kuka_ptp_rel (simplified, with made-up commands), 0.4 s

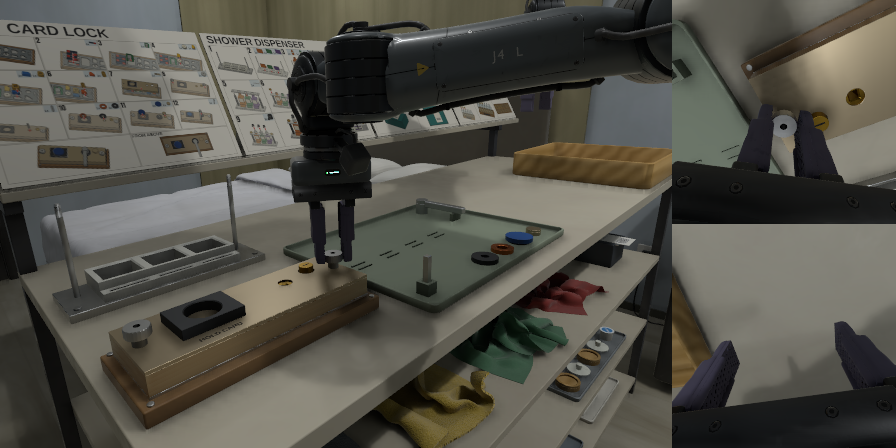R joints 76 60 -99 102 -71 -11 131, 427 -345 221, 0 0 -100, 0 100 0, 94. L joints -2 0 37 90 -52 -89 -20, 353 419 72, 0 0 -100, 57 82 0, 24. Torso joints 615. Base. Camera -42 778 271, 70 -65 -29, -69 -73 -3

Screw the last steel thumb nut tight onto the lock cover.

R: PTP_REL {A1 -0.04, A2 0.05, A3 -0.03, A4 0.00, A5 0.04, A6 -0.03, A7 -0.05}
L: PTP_REL {A1 1.84, A2 3.57, A3 -0.29, A4 -3.82, A5 -17.21, A6 1.45, A7 -29.87}
L: GRIP(15.4)
